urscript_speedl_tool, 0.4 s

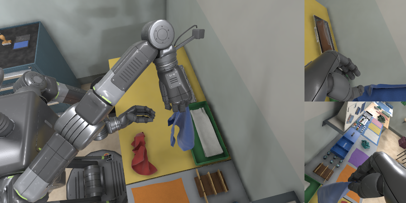R 64 525 305, 14 99 4, 28 0 -96, 0, tips 15 40 125, 22 50 126, 3 48 125, -12 47 122, -28 49 109. L -50 742 374, 97 -2 -23, -22 -27 -94, 20, tips 15 -29 125, 21 -64 126, 4 -65 125, -13 -66 121, -28 -67 109. Base. Camera 1037, -5 86 52, 100 6 0

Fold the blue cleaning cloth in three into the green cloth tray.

speedl(in_tool([0.001, -0.001, -0.009, 0.00, -0.01, 0.00]), a=5) # right
rq_move(255) # right
set_thumb([0.000, 0.000, 0.000]) # right
set_index([0.000, 0.000, 0.000]) # right
set_middle([0.000, 0.000, 0.000]) # right
set_ring([0.000, 0.000, 0.000]) # right
set_little([0.000, 0.000, 0.000]) # right
speedl(in_tool([0.010, 0.002, 0.001, 0.00, 0.00, 0.00]), a=5) # left
rq_move(202) # left
set_thumb([0.000, 0.000, 0.000]) # left
set_index([0.000, 0.000, 0.000]) # left
set_middle([0.000, 0.000, 0.000]) # left
set_ring([0.000, 0.000, 0.000]) # left
set_little([0.000, 0.000, 0.000]) # left
set_base([0.000, 0.000, 0.000])
